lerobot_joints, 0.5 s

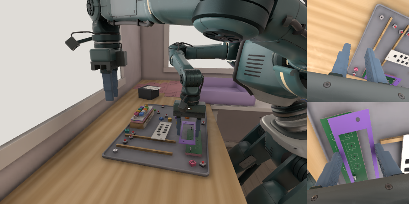R joints 88 7 -103 109 -96 77 19, 314 42 64, -1 1 -100, 99 -11 -1, 57. L joints 109 33 -101 76 -75 94 -138, 541 197 256, 0 0 -100, 0 -100 0, 26. Torso joints 337. Base. Camera 376 629 390, 11 -94 -33, -99 -12 0
{"right_j1.pos": 88.0, "right_j2.pos": 7.4, "right_j3.pos": -103.3, "right_j4.pos": 109.0, "right_j5.pos": -96.0, "right_j6.pos": 77.3, "right_j7.pos": 19.0, "right_grip.pos": 52, "left_j1.pos": 109.2, "left_j2.pos": 33.0, "left_j3.pos": -100.7, "left_j4.pos": 75.9, "left_j5.pos": -74.5, "left_j6.pos": 94.2, "left_j7.pos": -137.9, "left_grip.pos": 24, "t1.pos": 337.4, "forward.pos": 0.0, "left.pos": 0.0, "turn_left.pos": 0.0}

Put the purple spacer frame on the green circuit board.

{"right_j1.pos": 86.3, "right_j2.pos": 5.7, "right_j3.pos": -105.1, "right_j4.pos": 111.8, "right_j5.pos": -98.9, "right_j6.pos": 76.6, "right_j7.pos": 24.0, "right_grip.pos": 47, "left_j1.pos": 109.2, "left_j2.pos": 33.0, "left_j3.pos": -100.7, "left_j4.pos": 75.9, "left_j5.pos": -74.5, "left_j6.pos": 94.2, "left_j7.pos": -137.9, "left_grip.pos": 24, "t1.pos": 337.4, "forward.pos": -0.2, "left.pos": 0.0, "turn_left.pos": 0.0}
